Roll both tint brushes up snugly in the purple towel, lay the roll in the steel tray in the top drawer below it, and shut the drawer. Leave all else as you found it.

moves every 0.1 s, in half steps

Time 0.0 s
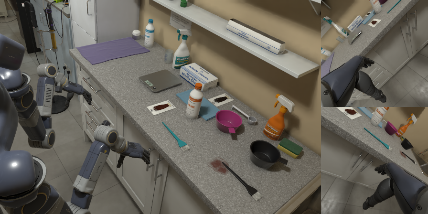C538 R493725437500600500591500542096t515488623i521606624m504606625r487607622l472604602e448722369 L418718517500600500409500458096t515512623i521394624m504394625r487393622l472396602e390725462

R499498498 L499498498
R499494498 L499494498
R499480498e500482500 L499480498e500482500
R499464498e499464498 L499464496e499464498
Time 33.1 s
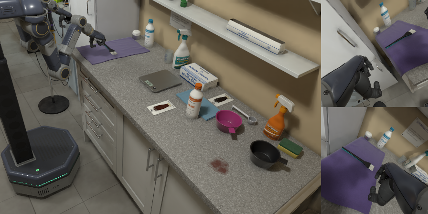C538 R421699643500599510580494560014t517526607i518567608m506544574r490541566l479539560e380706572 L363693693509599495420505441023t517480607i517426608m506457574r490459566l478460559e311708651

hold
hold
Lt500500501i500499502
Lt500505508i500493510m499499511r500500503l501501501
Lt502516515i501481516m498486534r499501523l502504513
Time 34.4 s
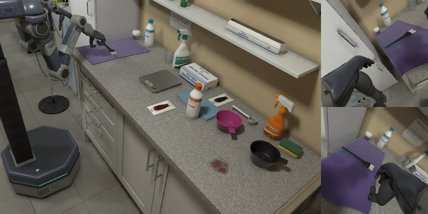C538 R421699643500599510580494560014t517526607i518567608m506544574r490541566l479539560e380706572 L362693693509599495420505441096t515512623i521395624m504394625r488394622l472398603e311708650

Lr500499500l500498499
Rt500497504i499504506m499500504r500499501 Ll500499500
Rt501488513i499516515m499501520r500498512l500499504
Rt502476517i501530517m498528544r498509538l500501526
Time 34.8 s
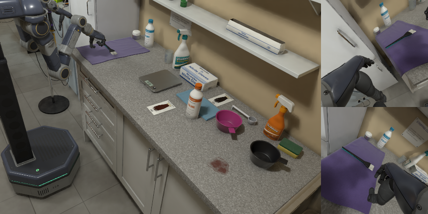C538 R421699643500599510580494560026t518519615i516578619m506543587r491538573l479538562e380706572 L362693693509599495420505441096t515512623i521395624m504394625r488393622l472396602e311708650

Rt501469512i503532509m498554545r496544553l497523546
Rt498474504i505521501m499553529r497561542l492558540
Ri503509499m500538508r499552518l492563517
Rt497493499m500518500r501528502
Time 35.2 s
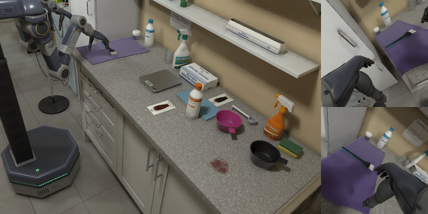C538 R421699643500599510580494560095t517491623i521605624m504598626r487593623l472587609e380706572 L362693693509599495420505441096t515512623i521395624m504394625r488393622l472396602e311708650

Rr500513498l500514495
Rl501506497
Rr500504499
hold
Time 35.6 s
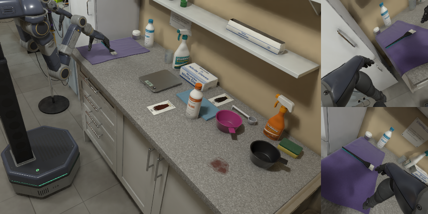C538 R421699643500599510580494560096t515488623i521606624m504606625r487606622l472604602e380706572 L362693693509599495420505441096t515512623i521395624m504394625r488393622l472396602e311708650

R498506493t500512501i500489501m500492500r500492500l500494503 L514508488t500487501i500507501m500508500r500508500l500505503
R493516485t500516501i500484501m500488500r500488500l500491505 L545528469t500483501i500512501m500512500r500512500l500509504
R490524480t500515501i500486501m500488500r500489500l500490505 L570542452t500485501i500513501m500512500r500512500l501509504
R489526477502502501500t500512500i500488500m500488500r500489500l500489503 L578546448503500500500t500487500i500511500m500512500r500512500l501508503
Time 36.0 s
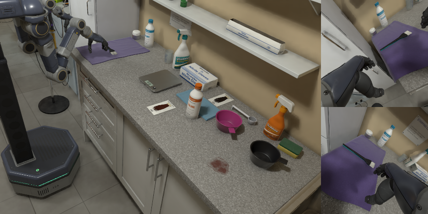C538 R420703640499599510580494560074t515504624i521590625m504594625r487595622l472594607e377708568 L374700686509599495420505441074t516496624i521407626m504406625r488405622l472405607e308709646

R489528477t500513500i500488500m500488500r500488500l500489502 L578546448t499486500i500511500m500512500r500512500l500508503
R489528477t500513500i500489500m500488500r500489500l500488501 L578546448t499486500i500511500m500512500r500512500l500515502
R492520484t500511500i500489500m500488500r500488500l500489500 L562536459t500494500i500511500m500512500r500512500l500516501
R496510492t500503500i500495500m500489500r500489500l500495500 L531518478t500497500i500511500m500511500r500511500
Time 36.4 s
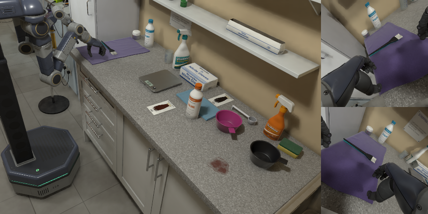C538 R418709636499599511581494559045t515518624i521576626m504579625r487580622l472579609e371709561 L388709676509600496420505441047t515483624i521421626m504421625r488420622l473422609e306709644

R497502498499500502500t500502500i500496500m500495500r500495500l500496500 Lt500498500i500505500m500505500r500505500
Rt500502500m500496500r500496500l500498500 Lt500498500i500504500m500504500r500504500
Ri500497500m500500499 Lt500497500
R497506498t500499500i500499500m500499500 L497506498i500504500
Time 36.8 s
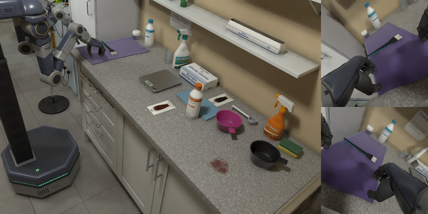C538 R418709636498599510581495559039t515519624i521573626m504574625r487575622l472576609e371709561 L389709676510599496420506441039t515481624i521427626m504426625r488426622l472424609e306709644

R495522496t500504499i500497499m500498500 L495520496t500499500i500501500
R494534495500500497500t500501500i500501500m500499501 L492532497
R494536495m500499500 L491536496
R494528498500498500500 L491528496i500499500
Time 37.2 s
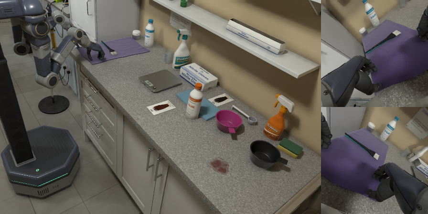C538 R417716635499600510580495559038t515520624i521573625m504573625r487574622l472576609e368709557 L387716676509599496420505441038t515480624i521427626m504426625r488426622l472424609e301709640

R497514498 L494514498
hold
hold
Rt500503500i500496500m500497500r500496500l500496500 Lt500497500i500505500m500503500r500503500l500504500
R498502499t500505500i500495500m500495500r500494500l500495500 L500502500t500495500i500506500m500505500r500505500l500506500
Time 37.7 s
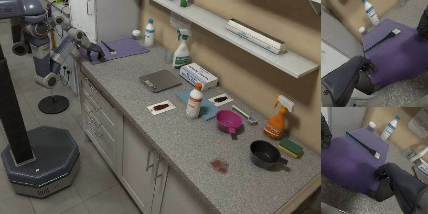C538 R417717635499599510580495560038t515521624i521573626m504573625r487574622l472576609e367709556 L387717676510599496420505441038t515480624i521427626m504426625r488426622l472424609e300709639

R498504499i500495500l500495500 Li500506500r500505500
R498506499t499505500i500494500m500495500r500494500l500495500 L498504499t500496500i500507500m500505500r500505500l500505500
Rt499504500i500494500m500495500r500494500l500495500 Lt500496500i500506500m500505500r500505500l500505500
R500506500t499504500i500494500m500495500r500494500l500495500 Li500507500m500505500r500505500l500505500
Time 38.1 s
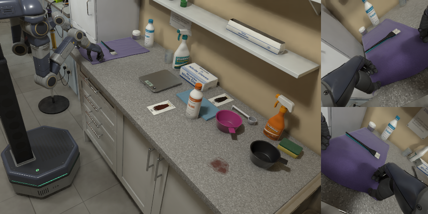C538 R417717635499599510580495560027t515525624i521567626m504568625r487567622l472569609e367709555 L387717676510599496420505441027t516475624i521435626m504432625r488432622l472431609e300709639

Rt500505500i500494500m500495500r500494500l500495500 L501504498t499496500i500507500m500505500r500505500l500505500
Rt500505500i500494500m500495500r500494500l500495500 Lt499496500i500507500m500505500r500505500l500505500
Rt500505500i500494500m500495500r500494500l500495500 Lt499495500i500507499m500505500r500505500l500504500
R498508499t500505500i500494500m500495500r500494500l500495500 L500506500t500495500i500508499m500505500r500505500l500504500
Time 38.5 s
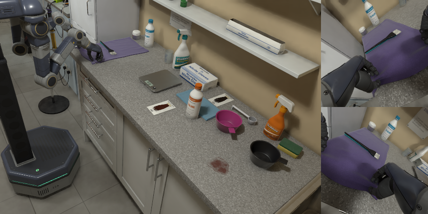C538 R417717635499599510580495560015t516530625i521559626m504561625r487558622l472562609e367709556 L387717675510599496420505441015t515471624i521444626m504438625r488439622l472438609e300709639

R498506499t499505500i500493500m500495500r500494500l500495500 Lt500495500i500507499m500505500r500505500l500504500
Rt499506500i500493500m500495500r500494499l501495500 Lt500495500i500506499m500505500r500505500l500504500
Rt499506500i500493499m500495500r500494499l501495500 Lt500494500i500507499m500505500r500505500l500505500
Rt500506500i500493498m500495500r500494500l500495500 L498506499t500498499m500505499r500505500l500505500
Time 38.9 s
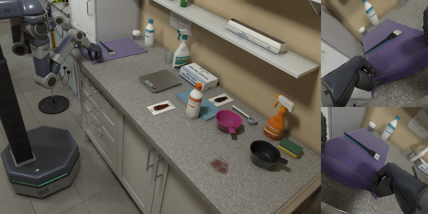C538 R417717635499599510580495560006t515534625i521553626m504556625r487552622l472557609e367709556 L387717676510599496420506441009t515469625i522447626m504443626r488445622l472442609e300709639

Rt500503499m500495500l500495500 L498506499m500506500r500505500l501505500
Rm500494500r500497500l500495500 Li499503499m500505500r500505500l501505500
Ri500497499m500494500l500496500 Lm500505500r500505500l501505500
R498508499t500510498i500495499m500499499 Li499504499m500501500
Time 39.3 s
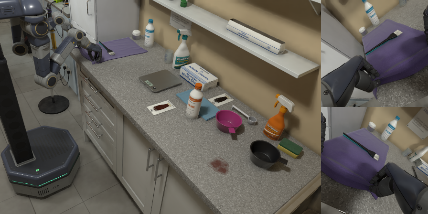C538 R417717636499599510580495560002t515533625i521550626m504550626r487547622l472550609e367709556 L387717676510599496420506441006t515471625i522449626m504449626r488451622l473449609e300709639

Rt501521493i499490496m500498497 Lt501487497i499509497m500503498l500502500
Rt503531488i498485494m500495496 Lt502476492i498514494m500505496
Rt503532486i498483492m501493496 Lt503469488i497519492m501508496
Lm501508496
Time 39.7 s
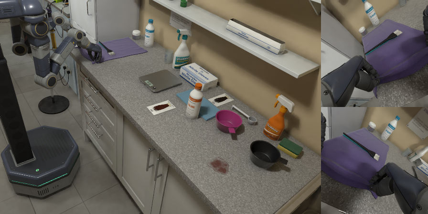C538 R417717636499599510580495560000t516537625i522550626m504550625r487547622l472549609e367709556 L387717675510599496420506441002t516467624i520451625m504449625r488453622l472451609e300709639

Rt503531486i497482492
Lt502471488m500509496
hold
hold
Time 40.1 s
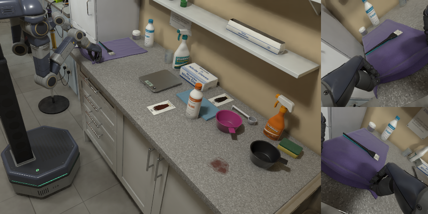C538 R417717636499599510580495560000t516537625i521550626m505550625r487547622l472549609e367709556 L387717676510599496420506441000t517466624i523452625m504450625r488453622l472451609e300709639

Lm501509496
R498506496 L497504498
R489500477 L488500479
R477494456 L477492456t502471488
R478480452 L477478453499500502500
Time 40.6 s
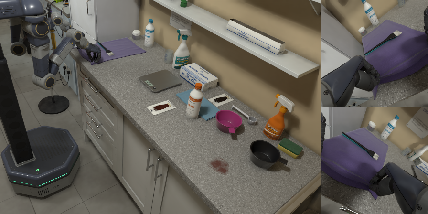C538 R415716631499600510580495560000t516537625i521550626m505550625r487547622l472549609e364709552 L385716672509599496420505441000t517465624i523451625m504452625r488453622l472451609e297709637

R487464463498502503500 L487464463496500505500t502472488
R507444488493502510500 L507444488493500510500t502472488m501507496
R526430512488500513500 L526430512489500515500
R543428529485500517500 L543428529487500518500
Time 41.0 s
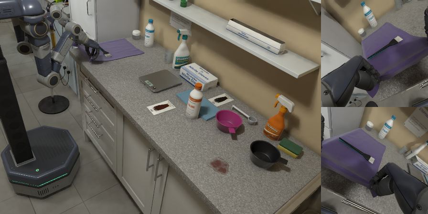C538 R414707627495600507581500559000t516537625i521550626m505550625r487547622l472549609e372709562 L385707667505600493420500440000t517465624i523451625m504453625r488453622l472451609e310709647

R555432540486500519500 L553432539486500519500
R563440546487500518500 L561440545487500518500
R566454548488498516500 L568454550487502515500e594436578
R571476552489500515500 L573474553489500515500e568438570
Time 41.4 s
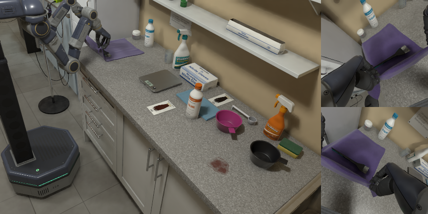C538 R427694636481598496579518558000t516537625i521550626m505550625r487547622l472549609e393698585 L397694676491598483421482441000t517465624i523451625m504453625r488453622l472451609e336698666

R574496554491500513500 L573496556491500513500e555444550
R574516554492500511500 L574518554492500511500
R573534553492500511500 L573534553492500511500
R566552548493500510500 L566552548493500510500
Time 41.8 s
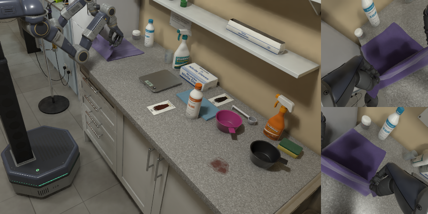C538 R445695650469594487576533556000t516537625i521550625m505550625r487547622l472549609e403687595 L415695690478594474424467444000t517465624i523451625m504453625r488453622l472451609e347686674

R557568541495502506500 L557568541494500505500
R545582533498502503500 L545582533496500502500
R536584526 L534586528500500500500
R521556513501500498500 L518558516
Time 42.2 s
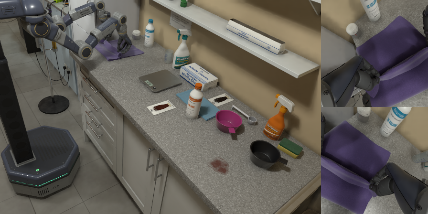C538 R455709657464592484574539555000t516537625i521550625m505550625r487547622l472549609e407682597 L425709697474592470425461446000t517465624i523451625m504453625r488453622l472451609e351682675

R506522502 L505522504
hold
hold
hold
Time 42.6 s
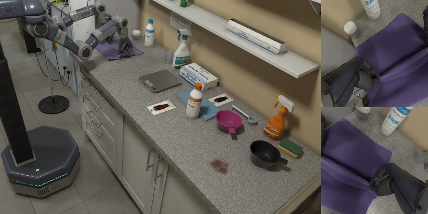C538 R457714658465592484574538555000t516537625i521550625m505550625r487547622l472549609e407683597 L427714698475592471425462445000t517465624i523451625m504453625r488453622l472451609e350683675

hold
hold
R498502499 L498502499
R498500499 L498500499
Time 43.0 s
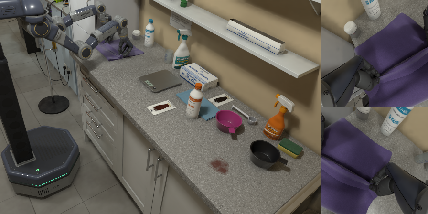C538 R457715658465592484575538555000t516537625i521550625m505550625r487547622l472549609e407683596 L427714699475592471425463445000t517465624i523451625m504453625r488453622l472451609e350683675

hold
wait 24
Rt503529487i498485493m500495497r500501500l500501500 Lt502474489i496515493m500505497r500499500l500499500
Rt501517493i499495497m499501499r500506500l499506500 Lt500484495i498505497m500498499r499493500l499494501
Rt500501498i500509500m499509500r499515501l500511500 Lt499498499i499491501m500489500r500490500l499489501
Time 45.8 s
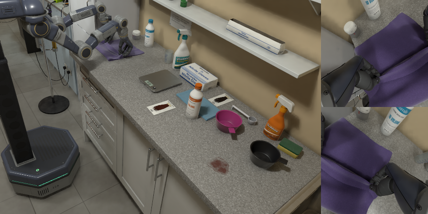C538 R457715658465592484575538555000t515537625i521551626m505551625r487548622l472550609e407683596 L427714699475592471425463445000t517464624i524450626m504452625r488452622l472450609e350683675

Rt500494500i500512501m499512501r500511500l500513500 Lt498505501i498490500m500487501r500487501l500489500
Rt500492500i500510499m500511500r501508499 Lt498508501i498488500m500487501r500492499
Ri500507499m500506501r501504499l501506500 Li498492499r500493500l501494499
Rt500497500i500501499m500501500 Lt500503500i499497499m500497500l500495500
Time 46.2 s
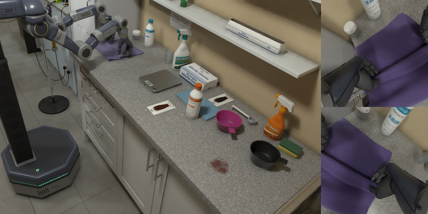C538 R457715658465592484575538555017t515531624i521563625m504563625r488560621l472563609e407683596 L427715699475592471425463445017t515469624i521437626m504437625r487440621l472438609e350683675

hold
R506494505504500495500t500494501i500505501m500505500r500507500l500507500 L506494505504500495500t500505500i500495500m500495500r500493500l500493500
R521486518513500485500i500505500 L523486517511498485500
R535476530519500477500t500493500i500507500m500508500r500508500l500508500 L536476529517498477500t500507500i500493500m500493500r500492500l500493500
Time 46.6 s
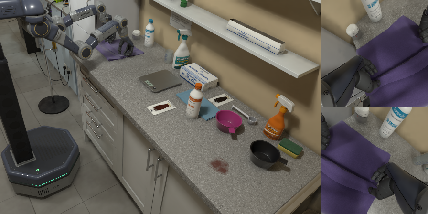C538 R459713661470595488576531557025t515527625i521567626m504567625r488567621l472569609e407683596 L430713701480594474424468443024t515473624i521433625m504433625r488433622l472431609e350683675

R543468539518500476500t500494500i500506500m500507500r500507500l500507500 L545468540518500476500t500507500i500494500m500494500r500493500l500493500
R550466547518500476500t500495500i500505500l500505500 L549466548518500476500
R551474549518500476500t500497500 L549474551519500474500
R549488548518500476500 L549490548518500476500
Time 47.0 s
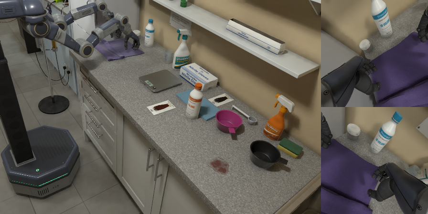C538 R471707671487599501580509559037t515521625i521573625m504573625r488574621l472576609e408680598 L442707711498599487420491441036t515479624i521427625m504427625r488426622l472424609e352680677

R546508546517500477500 L544510545515500479500
R535518533512500484500 L535518533512500484500
R517512515 L517512515
L502502501502498497500
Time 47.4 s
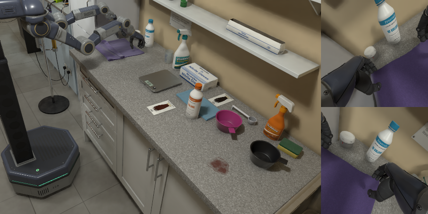C538 R479710679498600509580496560038t515521624i521573625m504574625r488574621l472576609e410677600 L450710719508600495420504441037t515479624i521427625m504427625r488426622l472424609e353678677

hold
hold
hold
R502514501503502500500 L502514501
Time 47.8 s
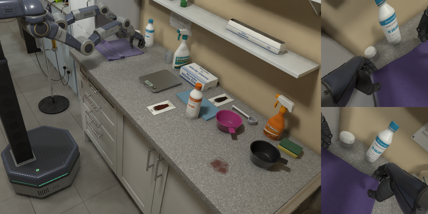C538 R479710679499600510580495560038t515521624i521573625m504574625r488574621l472576609e409677600 L450710719509599496420505440037t515479624i521427625m504427625r488426622l472424609e353679677

R506528505 L505528504
R508534506 L505534504500502500500
R506528505 L505530504
R503518500 L502518501
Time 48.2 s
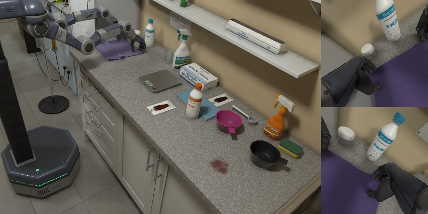C538 R481716680499599511581495559038t515521624i521573625m504574625r488574621l472576609e410677600 L451716720509599496420505441037t515479624i521427625m504427625r488426622l472424609e353678677

hold
hold
hold
R498502499 Lt501500500
Rt500505500i500496500m500496500r500497500l500496500 Lt501496500i500503500m500504500r500505500l500504500
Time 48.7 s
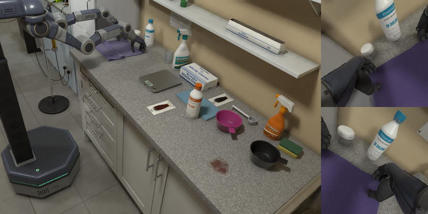C538 R481717681499599511581494559038t515520624i521573625m504573625r488574621l472576609e410676600 L451717720509599496420505441037t515479624i521427625m504427625r488426622l472424609e354678677

R498504499t500506500i500495500m500495500r500496500l500495500 Lt500495500i500504500m500505500l500505500
Ri500495500m500495500r500496500 L498504496m500505500r500506500l500505500
R498506499t500505500i500495500m500495500r500496500l500495500 L500506497t500496500i500504500m500505500r500506500l500505500
Rt499505500i500495500m500495500r500496500l500495500 Lt500496500i500504500m500505500r500506500l500505500
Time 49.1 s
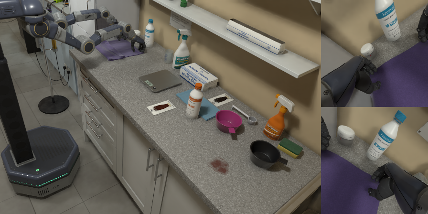C538 R481717681499599511581494559028t516525625i521567625m504568625r488569621l472571609e410676600 L451717720509599496420505441029t515476624i521431625m504432625r488432622l472430609e354678677

Ri500495500m500495500r500496500l500495500 L498506499i500504500m500505500r500506500l500505500
Rt499505500i500495500m500495500r500496500l500495500 Lt500496500i500504500m500505500r500506500l500505500
R498508499t500505500i500495500m500495500r500496500l500495500 Lt500495500i500504500m500505500r500506500l500505500
Rt500505500i500495500m500495500r500496500l500495500 Lt500495500i500504500m500505500r500506500l500505500
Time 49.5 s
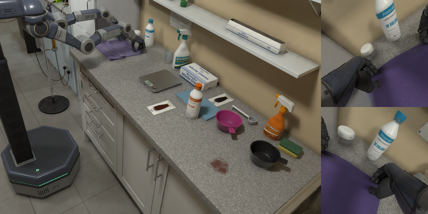C538 R481717681499599511581494559017t515529625i521561625m504562625r488564621l472564609e410676600 L451717720510599496420505441020t515473624i521436625m504439625r488440622l472436609e354678677

Rt500506500i500495500m500495500r500496500l500495500 L498508499t500495500i500504500m500505500r500506500l501505500
Rt500506500i500495500m500495500r500496500l500494500 Lt500495500i500504500m500505500r500506500l501505500
Rt500506500i500494500m500495500r500496500l501494500 Lt500495500i500504500m500505500r500506500l500505500
Rt499506500i500494500m500495500r500496500l501494500 Lt500494500i500504500m500505500r500506499l500505500
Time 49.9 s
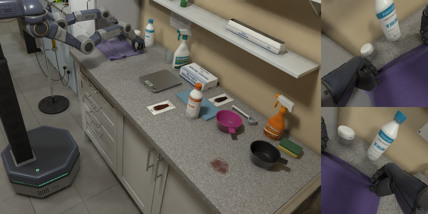C538 R481717681499599511581494559005t516535625i521555626m504555625r488559621l472556609e410676600 L451717720510599496420505441008t515467625i521442625m504445625r487448622l472443609e354678677

R500510497t499507499i500494499m500495500r500496500l500494500 Lt500494500i500504500m500505500r500506499l500505500
Rt499503499i500493498m500495500r500496500l500495500 Lt500494500i500504500m500505500l500505500
R498510496i500493498m500494500r500496500l500495500 Lt500493499i500505500m500505500r500502500l500505500
Ri499497499m500494499r500496500 L497508498t500497499i500505500m500506500l500504500
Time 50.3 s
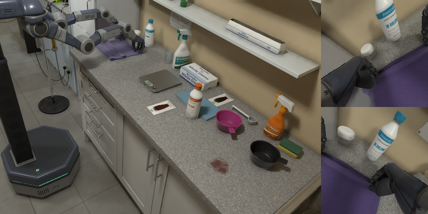C538 R482717681499599511581494559003t516534625i522552626m504552626r488555621l472551610e410676600 L452717720510599496420506441002t515464625i521445626m504449626r487453621l472449609e354678677

Rt500511497i499496498m500498498r500492500 Li500506499m500501499
Rt501523492i498490496m501496497 Li500507499
Rt503533487i498485494m501494496 Lt501490497i500504498m501503498
R498508496t503533486i498483493m501492496 Lt502479493i499509496m501507497
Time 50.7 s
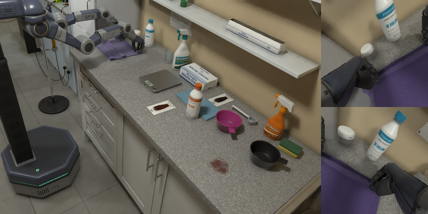C538 R481717681499599511581494559001t515537625i520553626m504552625r488547621l472549609e410676600 L451717720510599496420506441001t515465625i521448626m504449626r487453621l472451609e354678677

Lt503470488i499514494m501510496
Ri500482492 Lt504468486i498516493m501510496
Lm501510495
Lt503469486
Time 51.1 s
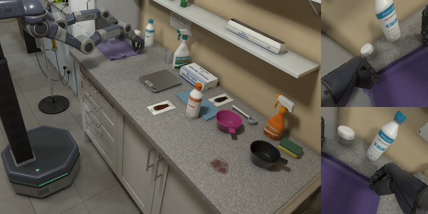C538 R481717681499599511581494559000t515538625i526550626m504552626r488547621l472549609e410676600 L452717720510599496420506441000t515463625i517447626m505451626r487453621l472451609e354678677

Ri495485493
hold
Rt503531486
hold
R496502495 L495502496
R483466485501500496500 L484466488502500497500
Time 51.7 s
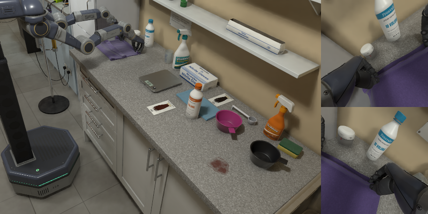C538 R481716680499599511581494559000t515538625i525551625m504552626r488547621l472549609e410677600 L451716720510599496420506441000t515463625i517447626m505451626r487453621l472451609e353678677

R469426475503498492500 L470428480506498495500
R459404465506498492500 L457406471506498495500
R452406457505500494500 L450404461505500494500
R448414452505500494500 L447412457505500494500
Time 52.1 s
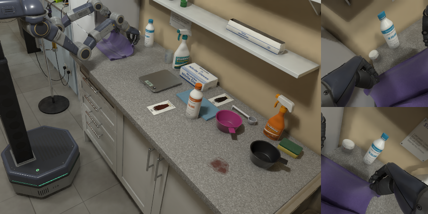C538 R472697673506599515580487559000t515539625i526551626m504552626r488547621l472549609e405685596 L442697713515599501420513441000t515463625i517447626m505451626r487453621l472451609e348685675

R447422451504500495500 L445422457505500494500
R441434449501500496500 L438434452
R433444446501500496500 L432446448501500498500
R426458441 L424458445
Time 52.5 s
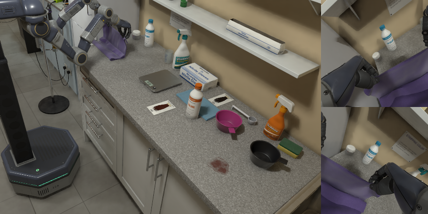C538 R461685664509598517579482558000t515539625i526551626m504553626r488547621l472549609e401691592 L431685703519598503421517441000t515463625i517447626m505451626r487453621l472451609e343690673

R420472437 L418472440
R417490437498500503500 L416490439
R420506439496500505500 L418508443498500506500
R424526442494498508500 L421526445496500509500
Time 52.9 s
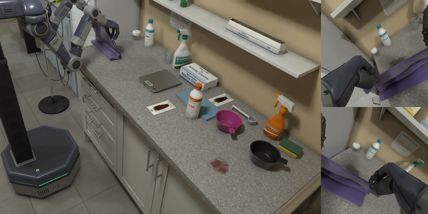C538 R441683649508598516579484559000t515539625i526551626m504553626r488547621l472549609e394698586 L411683689517598502420515441000t515463625i517447626m505451626r487453621l472451609e336697667

R427542444492498511500 L425540447492500511500
R433556449491500513500 L433556453491498513500
R442566457489500515500 L441568459489498515500
R456580465487500515500 L455580467488500516500
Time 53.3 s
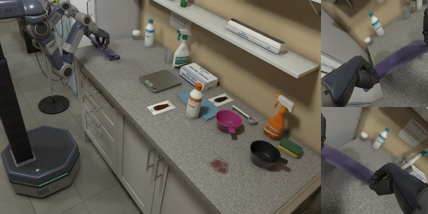C538 R427696639498600509580496560000t515539625i526551626m504552626r488547621l472549609e384705576 L398697679508600495420503440000t515463625i517447626m505451626r487453621l472451609e324705658

R467588474487500515500 L466586475488500516500
R472582477489500515500 L470582480489500515500
R474566478491500513500i494485493m501490495 L471566482493500512500
R481538486 L479536487497500508500
